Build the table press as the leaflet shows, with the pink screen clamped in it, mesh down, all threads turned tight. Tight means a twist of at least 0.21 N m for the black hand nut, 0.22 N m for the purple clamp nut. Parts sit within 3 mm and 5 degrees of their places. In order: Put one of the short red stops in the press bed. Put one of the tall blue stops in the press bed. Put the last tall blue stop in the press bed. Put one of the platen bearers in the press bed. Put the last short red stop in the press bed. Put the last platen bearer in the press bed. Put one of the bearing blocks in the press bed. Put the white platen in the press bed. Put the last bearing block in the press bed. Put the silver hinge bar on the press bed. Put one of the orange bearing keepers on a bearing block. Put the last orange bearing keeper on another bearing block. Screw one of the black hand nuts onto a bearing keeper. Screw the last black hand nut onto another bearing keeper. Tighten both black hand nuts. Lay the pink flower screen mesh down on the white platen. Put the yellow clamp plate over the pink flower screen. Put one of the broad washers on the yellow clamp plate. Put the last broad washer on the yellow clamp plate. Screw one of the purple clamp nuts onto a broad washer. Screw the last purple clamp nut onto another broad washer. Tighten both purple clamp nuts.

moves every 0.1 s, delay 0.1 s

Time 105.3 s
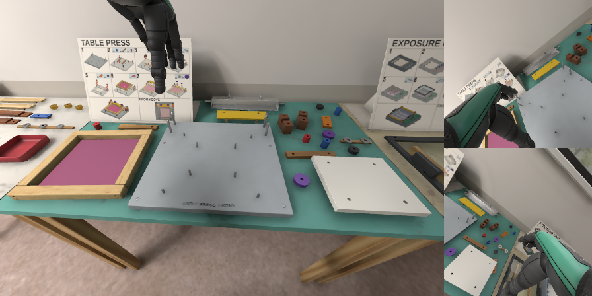C544 R602504308500600500504500600096t515488623i521606624m504606625r487607622l472604602e627516231 L477526326500600499497499400096t515512623i521394624m504394625r487393622l472396602e402509274 E502529

hold
R500496499 L500496499e502504504
R499487497501500500500e500496506 L500487498501500500500e505506508
R499478497e499491510 L500477497e508502508
R500474498e497486512 L500472498e511498507
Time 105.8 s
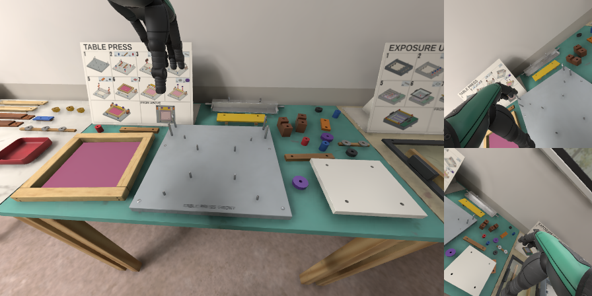C542 R601504309500600501504499600096t515488623i521606624m504606625r487607622l472604602e626519235 L477525327500600500497500400096t515512623i521394624m504394625r487393622l472396602e404516278 E502529

R500474498e496485512 L500475499e512498507
R500479500e497486509 L500480500e509496504
R500483502e497487507 L500483501e508495502
R500484502e496489508 L500484502e509497502
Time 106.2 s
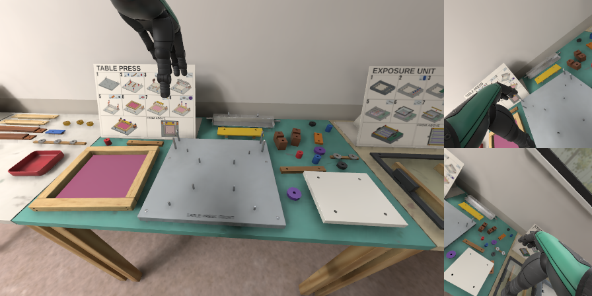C540 R602505314500600501504499600096t515488623i521606624m504606625r487607622l472604602e625523244 L478526332500600500497500400096t515512623i521394624m504394625r487393622l472396602e408524285 E502529

R500488502e496492508 L500488502e510501502
R500495503499500500500e497497507 L500495502e508506502
Re498501505 Le505507502
hold
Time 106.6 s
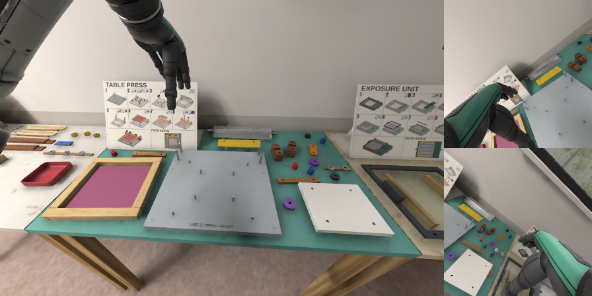C538 R602510318499600499504501600096t515488623i521606624m504606625r487607622l472604602e624529250 L478532336500600500497500400096t515512623i521394624m504394625r487393622l472396602e412533290 E502529

hold
L500498500500500500500
hold
R499501499500498500500
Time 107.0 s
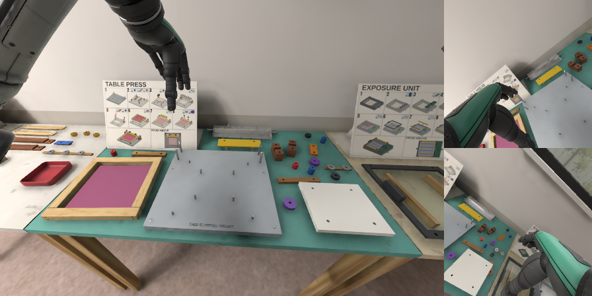C538 R602509318500600499504501600096t515488623i521606624m504606625r487607622l472604602e624528250 L478531336500600500497500400096t515512623i521394624m504394625r487393622l472396602e412533290 E502529

R498506502499495499500
R496514506497491498500
R494523510495485497500e499511504
R493531512495480496500e498515508
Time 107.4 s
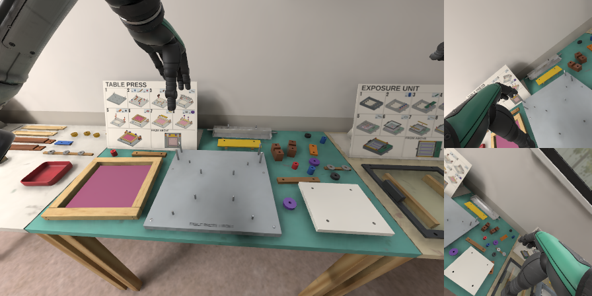C538 R601515320503600496491505599096t515488623i521606624m504606625r487607622l472604602e624531251 L478531336500600500497500400096t515512623i521394624m504394625r487393622l472396602e412533290 E502529

R492539513494476497500e499519505
R490545513494472498500e499521504
R489549512495470499500e499523502
R489553510496469500500e499525500
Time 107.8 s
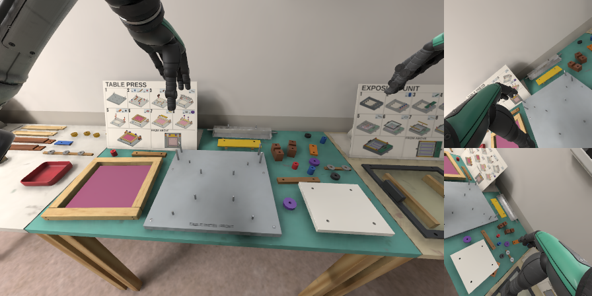C538 R597533326509599490454513588096t515488623i521606624m504606625r487607622l472604602e623539253 L478531336500600500497500400096t515512623i521394624m504394625r487393622l472396602e412533290 E502529

R489555508498469501500e498527500
R489555505499469503500e498527497
R490554503501471505500e499526494
R491550500502474506500e499524492
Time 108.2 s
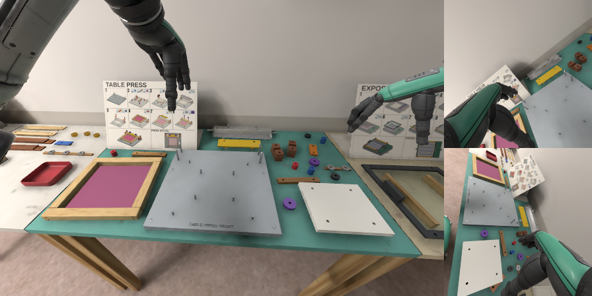C538 R592557328510599493420512559096t515488623i521606624m504606625r487607622l472604602e623550252 L478531336500600500497500400096t515512623i521394624m504394625r487393622l472396602e412533290 E502529

R492545498502478506500e498522492
R493538497503482506500e498518492
R494532497503486505500
R495524497503490504500
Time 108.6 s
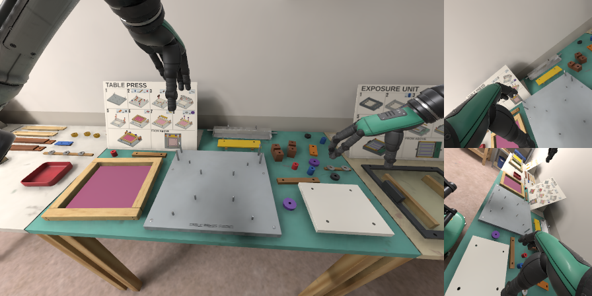C538 R589574328503600498406503535096t515488623i521606624m504606625r487607622l472604602e622559249 L478531336500600500497500400096t515512623i521394624m504394625r487393622l472396602e412533290 E502529

R497515498502493503500
R498507499
hold
hold
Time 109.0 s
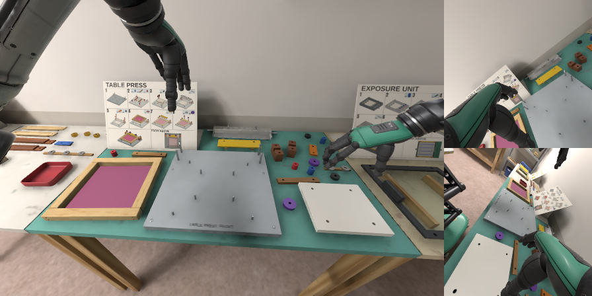C538 R588578327500600500404500529096t515488623i521606624m504606625r487607622l472604602e622560247 L478531336500600500497500400096t515512623i521394624m504394625r487393622l472396602e412533290 E502529

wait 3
Rr500499500
Ri501500500m501500500r500480501l501492504
Ri502500500m502500500r501448487l503463506
Rr502437457l507439486
Ri502500500r502457447l506445457
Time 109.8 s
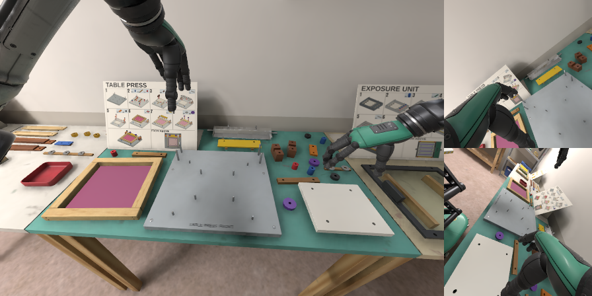C538 R588578327500600500404500529096t515488623i522605624m505606625r488569617l473581609e622560247 L478531336500600500497500400096t515512623i521394624m504394625r487393622l472396602e412533290 E502529

Rr502485460l505472453
Rr501498486l501496471
Rr500500498l500501491
Rr500500498l500501497
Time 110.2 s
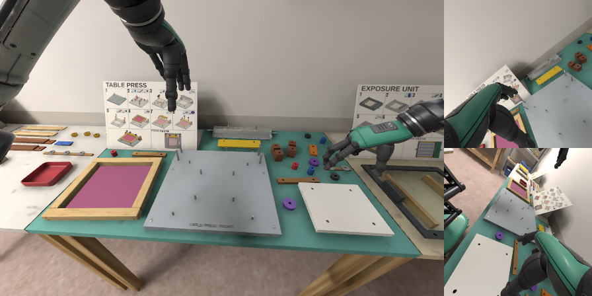C538 R588578327500600500404500529096t515488623i524605624m506606625r490540570l479539562e622560247 L478531336500600500497500400096t515512623i521394624m504394625r487393622l472396602e412533290 E502529

Rr500500498 L498501500499501500500
Rr500500498l500500499 L495505501497503501500
Rr500500498 L490511502495507501500e495511498
L485517502493512502500e492517496
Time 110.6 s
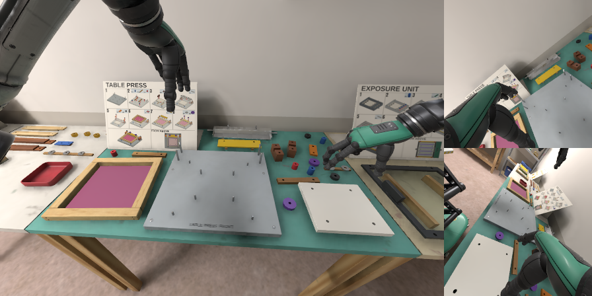C538 R588578327500600500404500529096t515488623i524605624m506606625r490540568l479539560e622560248 L476533336499600497494497400096t515512623i521394624m504394625r487393622l472396602e410535289 E502529

L480522502491516502500e488520493
L476526502490519502500e485521490
R500500499 L472530502490522501500e483525487
L468532501491525499500e481526484
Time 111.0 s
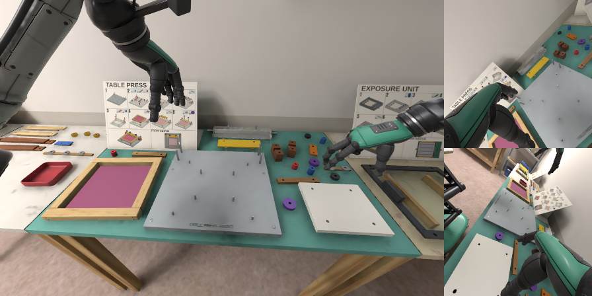C538 R588578327500600500404500529096t515488623i524605624m506606625r490540566l479539560e622560247 L468543337494599485470484406096t515512623i521394624m504394625r487393622l472396602e405544285 E502529

L464534500492527497500e480527481
L461536499494528496500e480526478
L460535498497528495500e480523475
L460533496500527494500e480519473
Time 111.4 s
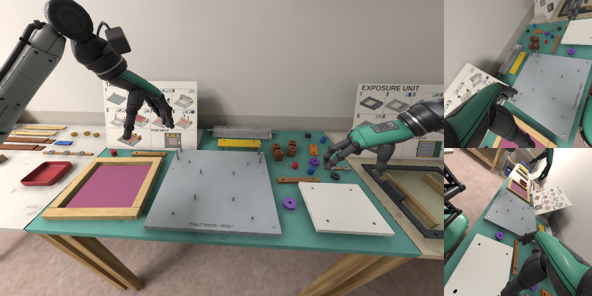C538 R588578327500600500404500529096t515488623i524605624m506606625r490540566l479539560e622560247 L452557336491597478435477427096t515512623i521394624m504394625r487393622l472396602e396555276 E502529

L461531495503525494500e481517473
L463528495505523494500
L465525495506521494500
L468520495507519495500
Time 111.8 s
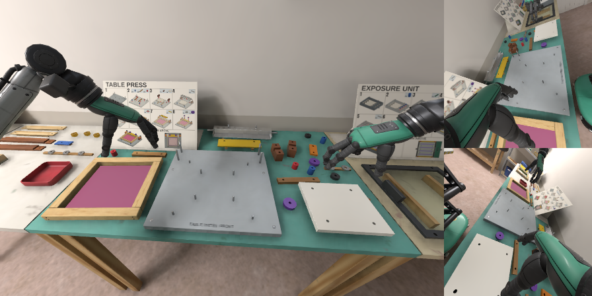C538 R588578327500600500404500529096t515488623i524605624m506606625r490540566l479539560e622560247 L436570334494599485412488454096t515512623i521394624m504394625r487393622l472396602e389560264 E502529

L473517495507516496500
L477513496507512496500
L482510497506509497500
L488506498505507498500
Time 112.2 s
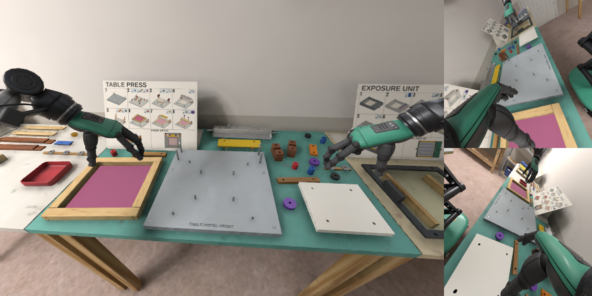C538 R588578327500600500404500529096t515488623i524605624m506606625r490540566l479539560e622560247 L426577333499600497404498473096t515512623i521394624m504394625r487393622l472396602e385561257 E502529

L493503499
hold
hold
hold
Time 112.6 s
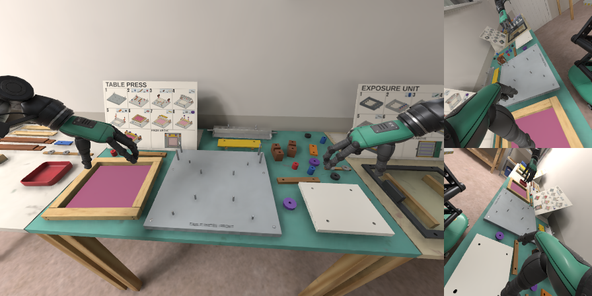C538 R588578327500600500404500529096t515488623i524605624m506606625r490540566l479539560e622560247 L423578333500600500403500477096t515512623i521394624m504394625r487393622l472396602e384561256 E502529

hold
Li501500500r500508501l500501501
Li502500500m501500500r500538496l502520507
Lm502500500r502563471l505552499
Li502500500r502555450l507563471
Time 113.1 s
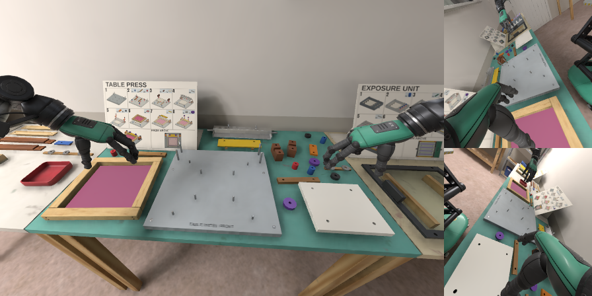C538 R588578327500600500404500529096t515488623i524605624m506606625r490540566l479539560e622560247 L423578333500600500403500477096t515512623i523395624m505394625r487432616l474418609e384561256 E502529

Lr502528451l505543452
Lr501505472l502514460
Ll500500484
Lr500499497l501500498
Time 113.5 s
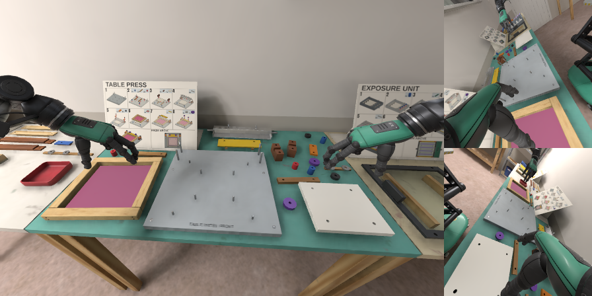C538 R588578327500600500404500529096t515488623i524605624m506606625r490540566l479539560e622560247 L423578333500600500403500477096t515512623i524395624m506394625r490460568l478461562e384561256 E502529

Lr500500498l501500498 E499508
E496530
Ll500499497 E492555
E490569
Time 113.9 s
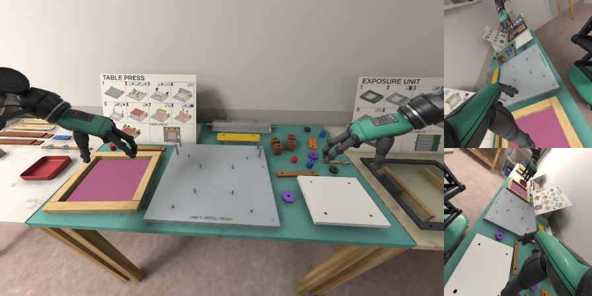C543 R587576329500600500404500528096t515488623i524605624m506606625r490540566l479539560e622558250 L422576333500600500403500476096t515512623i524395624m506394625r490460566l479461560e384559255 E502534

E492560
hold
hold
hold
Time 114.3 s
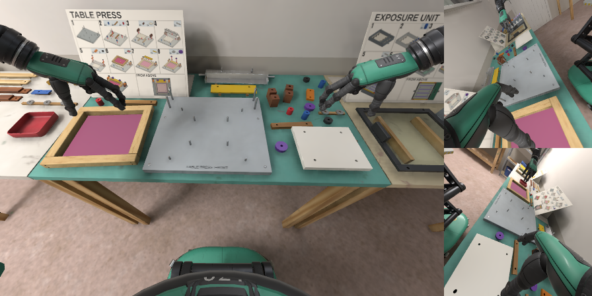C555 R584572333500600500403500526096t515488623i524605624m506606625r490540566l479539560e621554255 L419572333500600500404500473096t515512623i524395624m506394625r490460566l479461560e383555254 E500546

hold
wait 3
B502499500
B507496500
L501500501500501500500 B515493499
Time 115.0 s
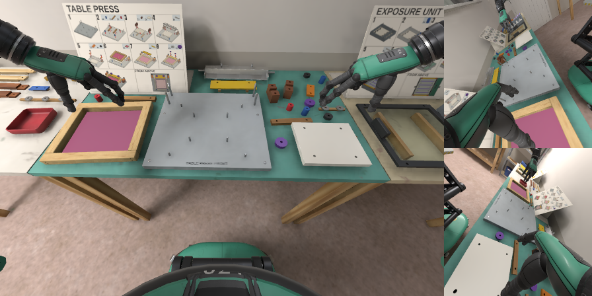C555 R584571334500600500403500526096t515488623i524605624m506606625r490540566l479539560e622554256 L419571333500600500404500473096t515512623i524395624m506394625r490460566l479461560e384555255 E500546

B522489498
B529485498
B534483498
B537482498
